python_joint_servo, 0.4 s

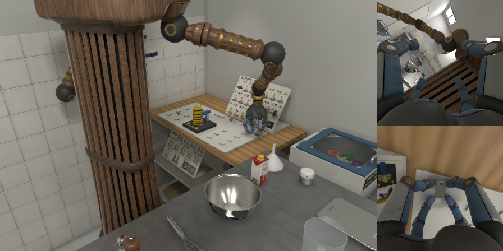R joints 72 79 -130 95 72 -53 -98, 536 -507 892, 0 0 -100, -66 75 0, 48, tips 0 -34 179, 33 0 179, 0 34 179, -34 0 179. L joints -48 -36 51 141 136 -82 130, 258 92 1385, -25 -92 30, 38 19 90, 138, tips 0 79 179, 78 0 179, 0 -79 179, -78 0 179. Torso joints 570. Base. Camera -1030 -998 1714, 76 48 -44, 52 -85 -2
right.servo_j([1.262, 1.379, -2.262, 1.655, 1.255, -0.918, -1.718])
right.gripper.move(0.048)
right.move_thumb(0.000, -0.034, 0.179)
right.move_index(0.033, 0.000, 0.179)
right.move_middle(0.000, 0.034, 0.179)
right.move_ring(-0.034, 0.000, 0.179)
left.servo_j([-0.845, -0.633, 0.887, 2.463, 2.368, -1.433, 2.274])
left.gripper.move(0.138)
left.move_thumb(0.000, 0.079, 0.179)
left.move_index(0.078, 0.000, 0.179)
left.move_middle(0.000, -0.079, 0.179)
left.move_ring(-0.078, 0.000, 0.179)
torso.move(0.570)
base.move(0.000, 0.000, 0.000)

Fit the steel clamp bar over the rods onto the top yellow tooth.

right.servo_j([1.260, 1.374, -2.263, 1.650, 1.250, -0.915, -1.718])
right.gripper.move(0.032)
right.move_thumb(0.000, -0.025, 0.179)
right.move_index(0.029, 0.000, 0.178)
right.move_middle(0.000, 0.026, 0.179)
right.move_ring(-0.027, 0.000, 0.179)
left.servo_j([-0.846, -0.632, 0.887, 2.462, 2.368, -1.433, 2.275])
left.move_index(0.079, 0.000, 0.179)
left.move_ring(-0.079, 0.000, 0.179)
